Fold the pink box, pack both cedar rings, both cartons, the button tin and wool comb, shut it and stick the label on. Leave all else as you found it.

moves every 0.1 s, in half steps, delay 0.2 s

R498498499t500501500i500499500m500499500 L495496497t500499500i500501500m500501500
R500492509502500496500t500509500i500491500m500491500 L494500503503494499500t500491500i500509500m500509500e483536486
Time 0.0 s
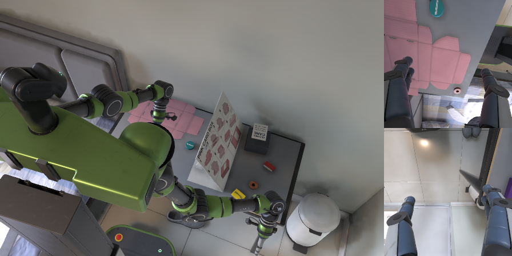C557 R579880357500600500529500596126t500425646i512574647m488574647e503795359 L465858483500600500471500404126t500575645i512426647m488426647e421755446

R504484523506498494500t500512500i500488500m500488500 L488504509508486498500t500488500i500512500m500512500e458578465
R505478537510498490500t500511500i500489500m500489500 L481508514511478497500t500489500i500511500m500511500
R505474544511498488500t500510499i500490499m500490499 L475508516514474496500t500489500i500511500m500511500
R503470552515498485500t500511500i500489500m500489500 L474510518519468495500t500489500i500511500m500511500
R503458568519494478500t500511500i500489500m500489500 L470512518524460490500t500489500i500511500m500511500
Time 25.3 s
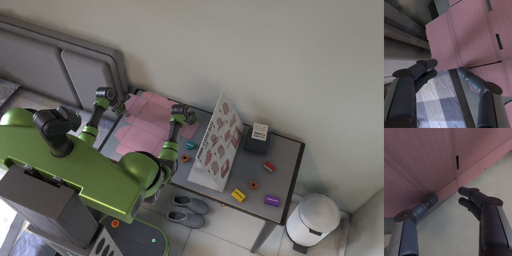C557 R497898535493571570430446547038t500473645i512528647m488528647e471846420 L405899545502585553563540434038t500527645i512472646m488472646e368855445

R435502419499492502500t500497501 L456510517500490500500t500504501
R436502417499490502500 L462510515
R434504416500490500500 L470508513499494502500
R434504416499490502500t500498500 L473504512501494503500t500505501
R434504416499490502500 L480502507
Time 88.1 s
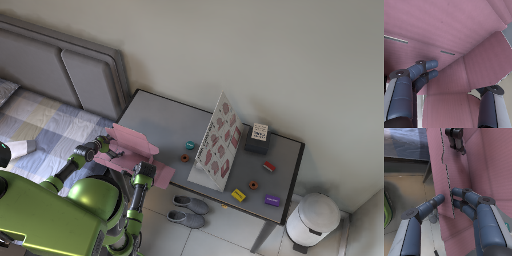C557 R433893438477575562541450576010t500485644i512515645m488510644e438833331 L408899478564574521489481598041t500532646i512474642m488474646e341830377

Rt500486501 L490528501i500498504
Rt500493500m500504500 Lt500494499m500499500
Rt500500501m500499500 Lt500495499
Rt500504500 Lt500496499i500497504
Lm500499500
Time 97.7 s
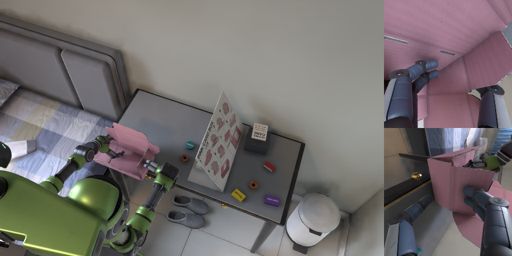C557 R452887443438556556443420517057t500462645i512534645m488538647e441833339 L408899479564574522489481598039t500531645i512474642m488476646e341830377

R450522520486508472500i500505502 Lt500493499
R466518516483500465500i500504501 Li500499504m500501500
R478514511478498461500i500502501
R485510510478496458500
R489508508481498464500i500499500
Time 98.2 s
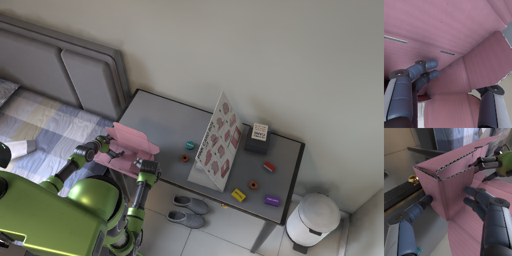C557 R442890447455568557433432529059t500462645i512539647m488538647e439833336 L408899479564574522489481598039t500531645i512474642m488476646e341830377

Rt500503500m500498499 Lt500494499i500498504m500499500
Rt500506499i500495499m500495499 Lt500495499
hold
Rt500506500 Lm500499500
Ri500495500m500498500
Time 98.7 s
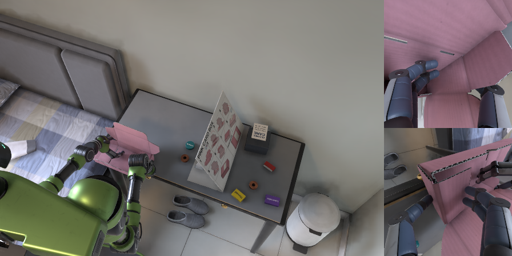C557 R441891448468581550422448534057t500463645i512540647m488535646e439832340 L408899479564574522489481598039t500531645i512474642m488476646e341830377

R499504502497498496500 Lt500494499
R496518500489498483500i500494499
R494530499480498466500 Li500499504m500501500
R494536499477498462500
R496534500480498466500
R500526500485498478500t500505499i500495500m500497500
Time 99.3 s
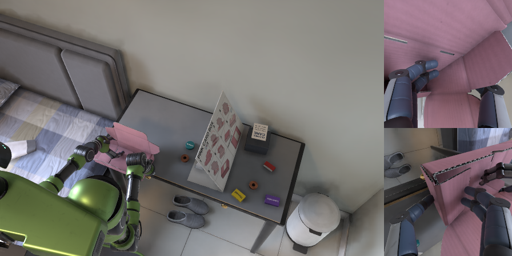C557 R441893448474585546418456536052t500466645i512538646m488532646e439832343 L408899479564574522489481598040t500531645i512474642m488475646e341830377

R504516500488498484500t500506499m500496500 L489528499
R505512498491498491500i500496501
R506510497493500492500t500504500i500496501m500497500 Lt500495499i500498504m500499500
R506510497494500494500t500504500i500495500m500496500
R508508498m500496500
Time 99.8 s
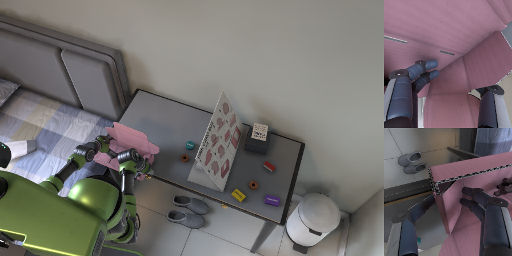C557 R441897447489592537411474538044t500471644i512533646m488530646e438831348 L408899479564574522489481598039t500531645i512473642m488476646e341830377

R508506498t500503500i500495500m500495500
R508504498t500504499i500495499m500494499
R506504497t500505499i500494499 Li500499504
R505502498t500506499i500494499m500494499 Lt500494499
R505502498t500506499i500494499m500493499
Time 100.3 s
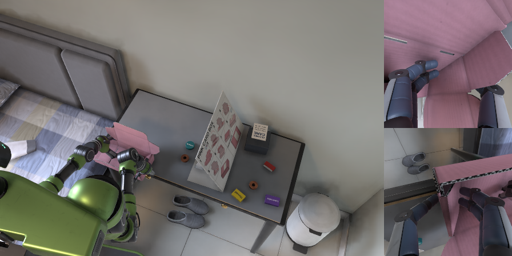C557 R442899447491594534411477539036t500475644i512530646m488527646e438831349 L408899479564574522489481598040t500531645i512473642m488475646e341830377

Rt500506499i500493499m500492499
R505498498504500509500t500507498i500493498m500492498
R505498498507500516500t500508498i500493499m500491498
R505498498507500516500t500509498i500493499m500491498
R504498497505500512500t500509497i500494499m500491497
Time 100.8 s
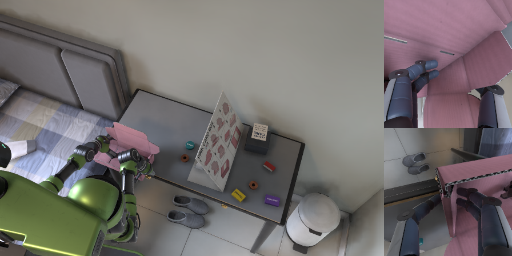C557 R443899446490593534411476539025t500480644i512523645m488522646e438831349 L408899479564574522489481598040t500531645i512473642m488475646e341830377

R505496498506500517500t500510497i500493499m500490497
R506496497512500525500t500511497i500493499m500490497
R506496497511500522500t500511496i500493498m500489497
R506496497507500516500t500512496i500493498m500489497
R505496498507500516500t500513495i500492497m500487495
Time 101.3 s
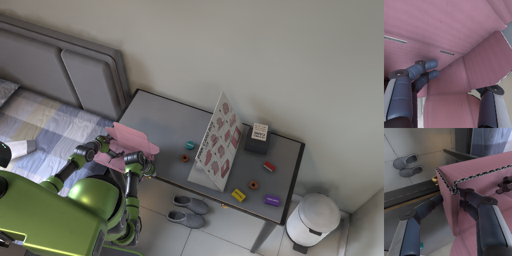C557 R444899446479590539414464537016t500484643i512518645m488517645e439832345 L408899479564574522489481598039t500531645i512473642m488475646e341830377

R505496498508500518500t500514495i500491497m500485495
R505496498507500516500t500514494i500491497m500485494
R505496498t500515494i500490497m500484494
Rt500515494m500483493
Rt500516493i500489496m500482492
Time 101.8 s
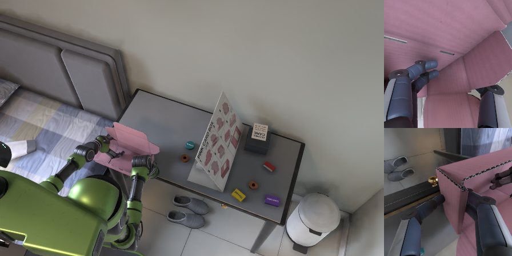C557 R445899446468584543419452535012t500486643i512516645m488517647e440832343 L408899479564574522489481598039t500531645i512473642m488475646e341830377

Rt500517493i500488495m500480492
hold
Rt500518492i500487495m500479491
hold
Rt500519490i500486494m500478489
